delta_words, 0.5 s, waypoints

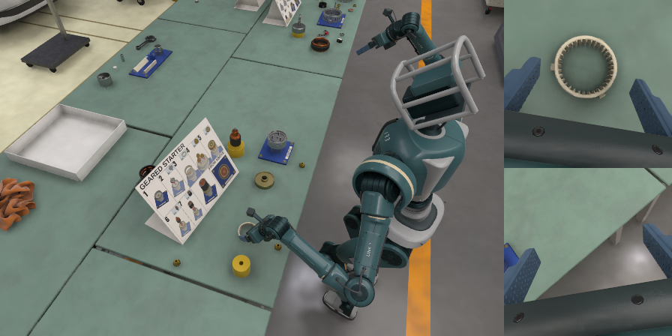R 495 746 1331, -44 74 50, 76 1 65, 110. L -1 1115 660, -40 80 45, 74 -1 67, 96. Base. Camera 1171, 0 75 66, 100 0 0

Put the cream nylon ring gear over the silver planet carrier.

R right 0 L left 18 down 31 away 18 tipaway 0 B500500500
